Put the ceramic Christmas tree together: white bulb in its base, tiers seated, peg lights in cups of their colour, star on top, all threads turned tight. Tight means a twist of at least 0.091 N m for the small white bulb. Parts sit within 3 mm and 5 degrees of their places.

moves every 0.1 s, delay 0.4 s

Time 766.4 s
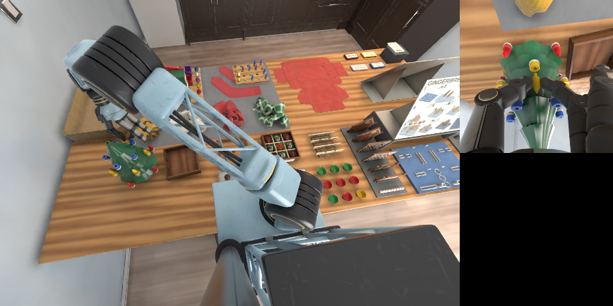C565 R376672347512593465599488503009t500482675i530603673m500515677r470601674e450554311

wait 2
R500504500
R500508500
R500511500
R501510500
R501510500
R500509500
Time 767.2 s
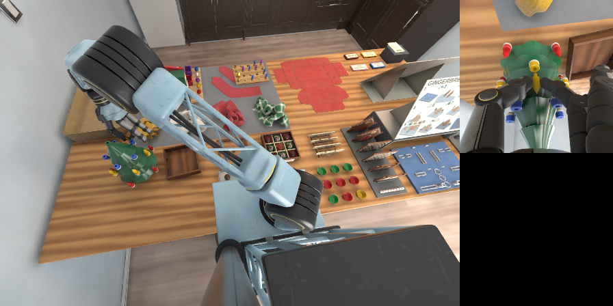C565 R376673347512593465599488503009t500482675i530603673m500515677r470601674e449554311

R500506500
hold
hold
hold
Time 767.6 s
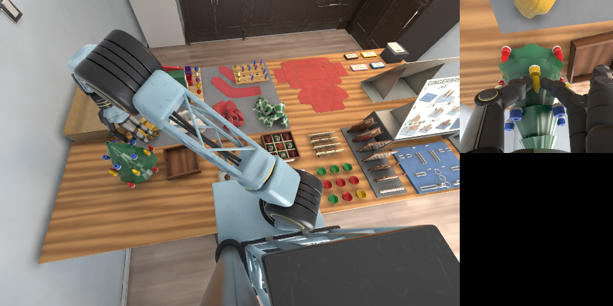C565 R376677347512593465599488503009t500482675i530603673m500515677r470601674e448556312

hold
R500499500500499500500t500504498i500502499m500494498r500499500
R500499500500498500500t500499500i500501500m500499500r500501500
Rm500501500r500501500
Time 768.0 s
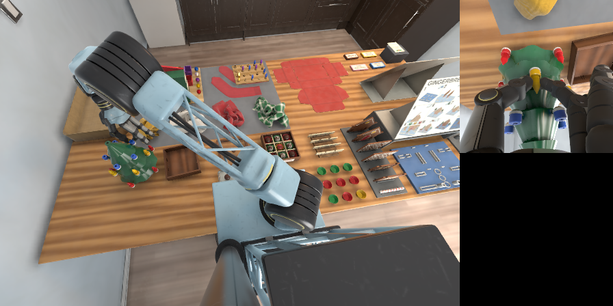C565 R376678347512593465599488503009t500482675i530603673m500515677r470601674e448556312

hold
R501500500t500499500i500499500m500501500r500499500
Ri500500501m500501500r500501499
R500499500t500494500i500502499m500505500r500504497
R500497502t500491500i500513492m500509500r500513492
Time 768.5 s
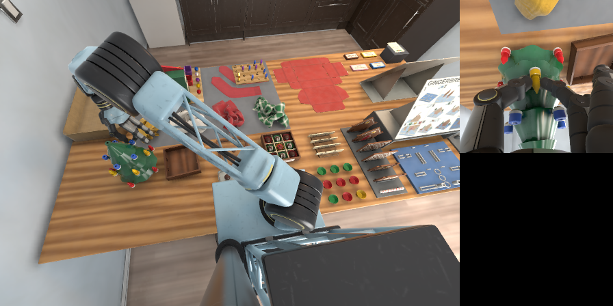C565 R376678347513593465599488505012t500481675i530603673m500516678r470602674e448557312

R500488506500499500500i500514490r500514490
R502479512500498500500i500511492r500514490
R512474522500493500500i500512490r500511491
R525477532500488500500i500511491r500510492
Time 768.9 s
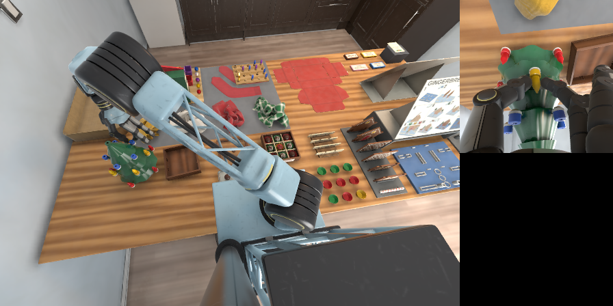C565 R376678347513593465599488505018t500478676i530603674m500519678r470603673e448557312

R537482541500484500500
R544488544501483500500
R548493544501482500500
R549496543501481500500i500505496
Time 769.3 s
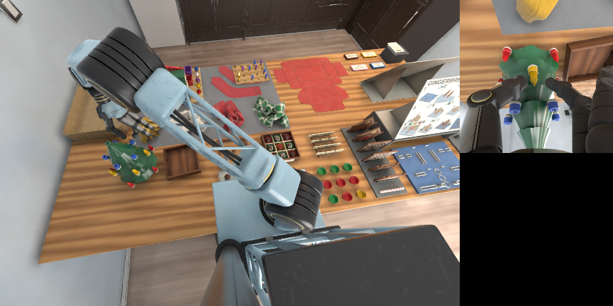C565 R379670354515593466599488511031t500472676i530614666m500526678r470619661e451554315

R550500543501480499500
R549501542501480499500i500504496
R549502541501480500500i500502498
R550502542501480500500
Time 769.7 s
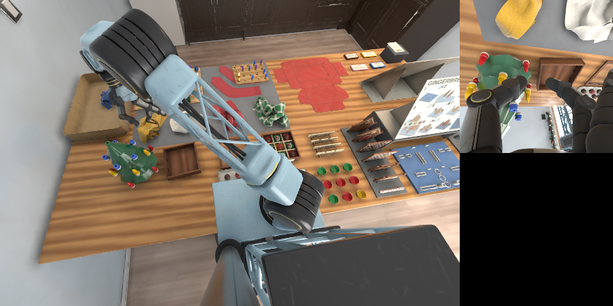C565 R396665371522593471593489535031t500471676i530620661m500526678r470624658e458550322

R550503542502479500500
R549504541502479500500
R549504541502479500500
R550504541501478500500
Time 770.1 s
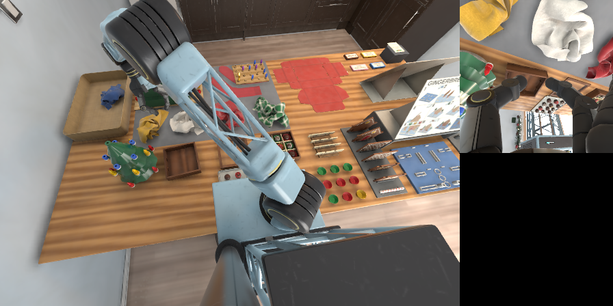C565 R416666389529593479580489559031t500471676i530624657m500526678r470624657e465547328

R550505541501478501500
R550506540501478501500
R551505541502478501500
R551506541502477500500
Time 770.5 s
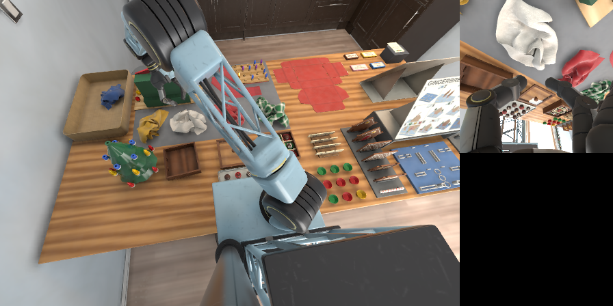C565 R436667406533594489559488580032t500471676i530625657m500526678r470624657e473544333

R551506541501477500500
R550507540501478501500
R550507540501478501500
R551506540501478501500
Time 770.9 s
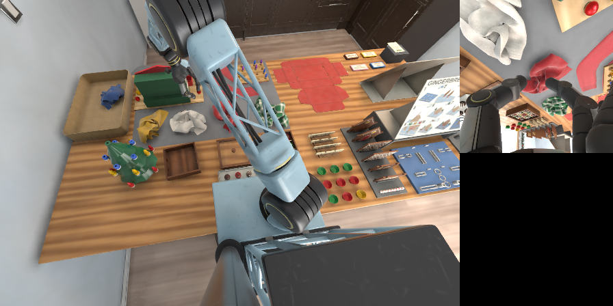C565 R459670425533594502527489596032t500471676i530625657m500526678r470624657e483541339

R551506541501478501500
R551507541501478501500
R551508540501478501500e542502522
R551508540501478501500e545504523
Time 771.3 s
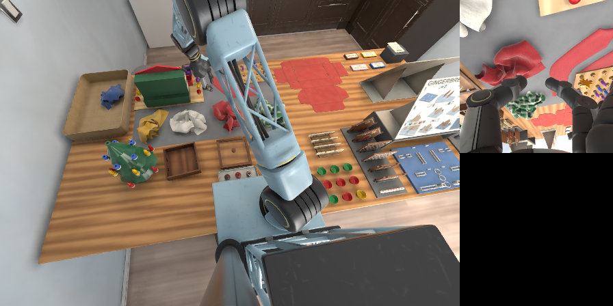C565 R479673441530595512496489599032t500471676i530625657m500526678r470624657e495540347

R552508541500478502500e546507523
R551509540500478502500e547510523
R551510541500479501500e549514523
R551510541501480501500
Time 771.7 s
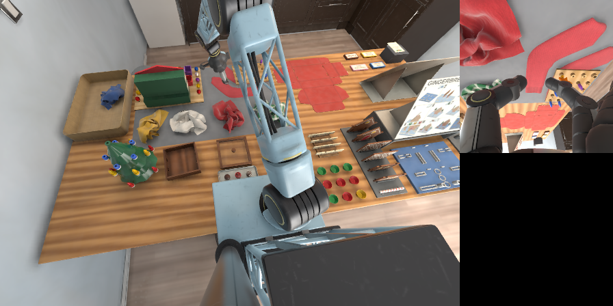C565 R497676456525595519469489595032t500471676i530625657m500526678r470624657e511541356

R552509541501480501500
R551510541500480501500
R552511540500480501500
R551513541500481501500
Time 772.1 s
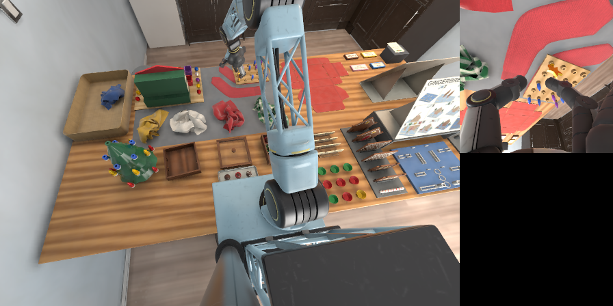C565 R520680475516595525440489579032t500471676i530625657m500526678r470624657e530547365

R551514540500481501500
R549516539500482501500
R545518535501484501500
R537518529501486501500
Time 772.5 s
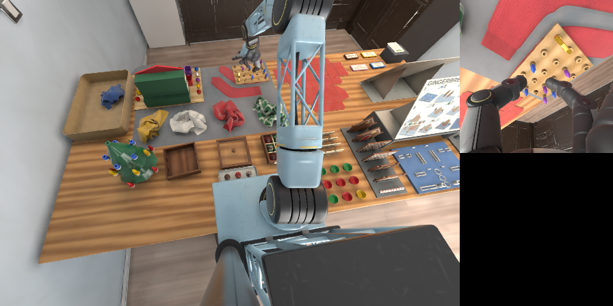C565 R538684489509596527422489562032t500471676i530625657m500526678r470624657e551559374

R525517519501489501500
R514516511501492500500
R505510504501496500500
R501504501
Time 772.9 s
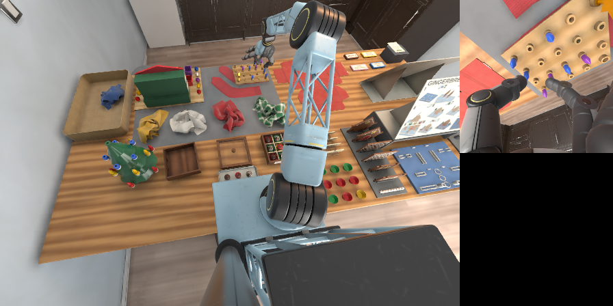C565 R556690504501596528410489541032t500471676i530625657m500526678r470624657e567578381

hold
R500500500500500500500
hold
hold
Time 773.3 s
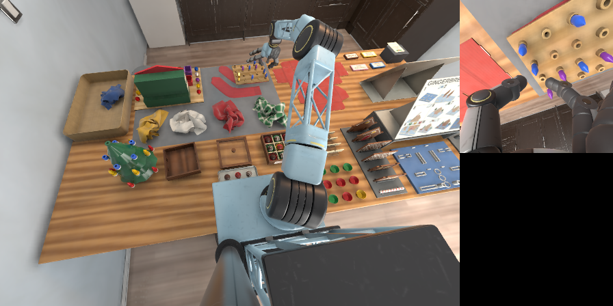C565 R562696509497596528406488532032t500471676i530625657m500526678r470624657e571585382

R499511500t500503500m500497500
R499522501t500506500m500494500
R499526501t500510500m500490500
R500519501t500511500m500489500
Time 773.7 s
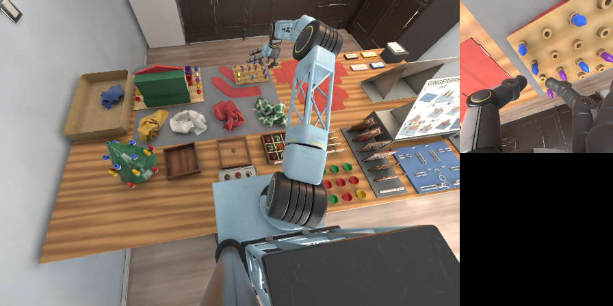C565 R562696509497596528406488532032t500471676i530625657m500526678r470624657e571585382

R500510499t500502500i500499501m500496499r500499501
R500506499t500500501i500499500m500499500r500501499
R500502500t500501500m500497499
Rt500506498i500496503m500491497r500496503
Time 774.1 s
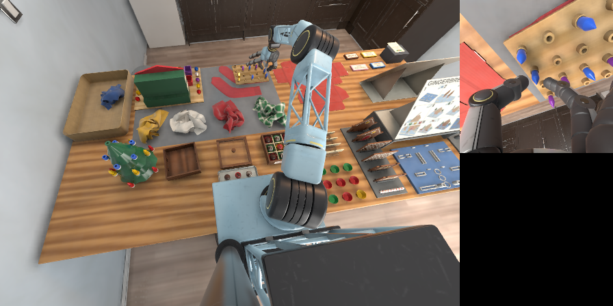C565 R561703509497596528406488532019t500477676i530625657m500520678r470624657e570591384

Rt500510496i500495505m500486495r500493506
Rt500510496i500493506m500486495r500493506
Ri500492506r500492506
R500492500i500492506r500492506
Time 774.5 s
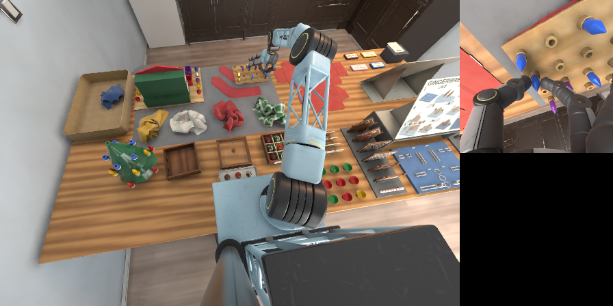C565 R562706509497596528406488532013t500480676i530623658m500516678r470624657e570592384

R500478500i500492505r500492506
R496463495i500492505r500492505
R488455485i500492505r500492505
R479454474i500492505r500492505e502447480
